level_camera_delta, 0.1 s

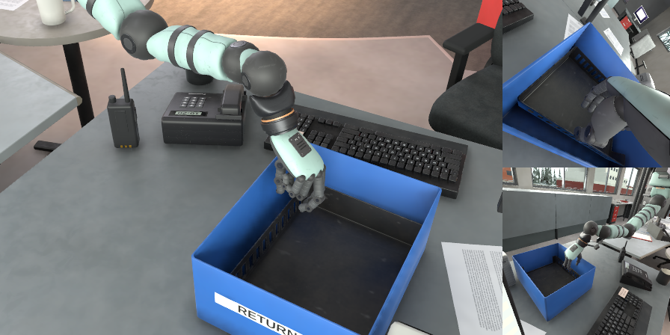R 81 740 787, -21 98 -6, 82 14 -56, 39, tips 15 20 124, 23 73 125, 5 74 126, -11 40 65, -27 37 59. Base. Camera 866, 0 65 76, 100 0 0

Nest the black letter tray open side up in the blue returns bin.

R505456498493500491501t500500501i500501500m500501500r500500501l500500501 B500500500
